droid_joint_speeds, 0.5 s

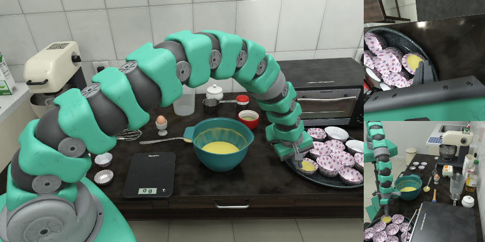R joints 15 24 -3 16 -15 9 -52, 732 -183 41, 28 -20 -94, -77 54 -35, 1. Torso joints 428. Camera 18 -420 698, 54 63 -56, 73 -68 -6

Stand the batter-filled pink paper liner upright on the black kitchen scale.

[-0.01, -0.03, 0.01, 0.01, 0.02, 0.01, -0.03, 0.96, 0.000]
